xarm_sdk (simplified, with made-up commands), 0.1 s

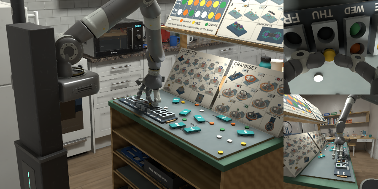R 577 31 49, 4 14 -99, 31 94 14, 14, tips 0 -22 158, 30 100 173, 0 15 160, -30 100 173. Base. Camera -692 -1242 702, 65 69 -32, 73 -69 0
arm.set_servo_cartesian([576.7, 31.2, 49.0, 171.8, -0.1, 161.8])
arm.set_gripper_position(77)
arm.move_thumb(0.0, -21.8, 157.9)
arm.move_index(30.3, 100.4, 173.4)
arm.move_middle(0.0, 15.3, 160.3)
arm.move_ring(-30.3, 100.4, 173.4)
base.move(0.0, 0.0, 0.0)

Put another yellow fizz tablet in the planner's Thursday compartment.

arm.set_servo_cartesian([577.1, 30.9, 50.0, 171.8, -0.1, 161.9])
arm.set_gripper_position(79)
arm.move_thumb(0.0, -22.7, 157.9)
arm.move_index(30.3, 100.5, 173.3)
arm.move_middle(0.0, 16.3, 160.3)
arm.move_ring(-30.3, 100.5, 173.3)
